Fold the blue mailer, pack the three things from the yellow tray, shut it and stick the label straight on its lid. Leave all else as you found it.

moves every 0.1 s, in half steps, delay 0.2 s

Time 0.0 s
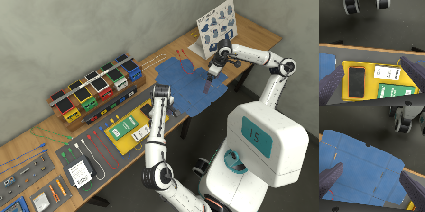C559 R573717414500600500442500419128e645668402 L502716353500600500442500419128e497661279

hold
R500496500 L500496500
R500488500e500488500 L500488500e500488500
R500476500e500476500 L500476500e500476500
R500466500e500466500 L500466500e500464500
R500458500e500458500 L500458500e500460500
R500448500e498452498 L500448500e502456502
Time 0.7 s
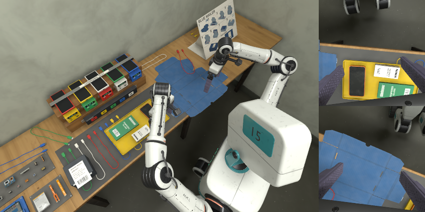C559 R573712414500600500442500419128e645664402 L502711353500600500442500419128e498657279

R500448500e498454498 L500450500e502456502
R500456500e500458500 L500456500e502458500
R500460500e500460500 L500460500e500460500
R500464500e500460500 L500462500e500460500
R500462500e500460500 L500460500e500460500
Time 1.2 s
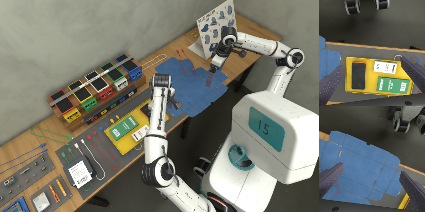C559 R573699414500600500442500419128e645652401 L502698353500600500442500418128e498645279

R500462500e500462500 L500462500e498460500
R500460500e500460500 L500462500e500460500
R500460500e500460500 L500460500e500460500
R500458500e500460500 L500458500e500460500
R500460500e500460500 L500460500e500460500
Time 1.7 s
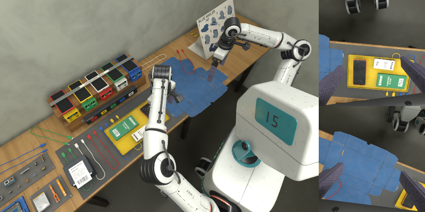C559 R573688414500600500442500419128e645641401 L502688353500600500442500418128e498634279

R500462500e500460500 L500462500e500460500
R500462500e500460500 L500462500e500460500
R500460500e500460500 L500460500e500460500
R500462500e500462502 L500462500e498460500
R500464500e500462502 L500464500e498460498
